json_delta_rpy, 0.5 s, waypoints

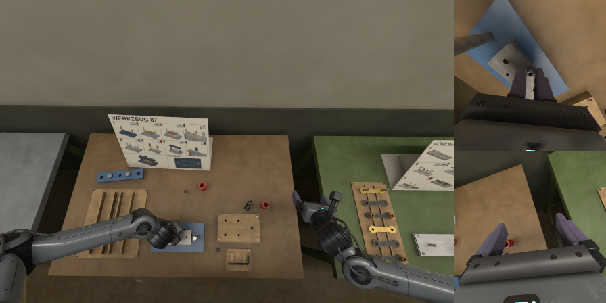R 311 -301 235, 62 -10 -78, -15 -99 0, 94. L 187 217 58, 0 0 -100, 65 -76 0, 19. Base. Head 0 69. Camera 216 0 951, 36 0 -93, 0 -100 0

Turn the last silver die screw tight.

{"right": {"position": {"x": 0.4, "y": -0.1, "z": 0.1}}, "left": {"position": {"x": 0.7, "y": -0.2, "z": -0.4}, "rotation": {"roll": 0.4, "pitch": -0.2, "yaw": 63.3}}, "base": {"forward": -0.2, "left": -0.2, "turn_left": 0.0}}
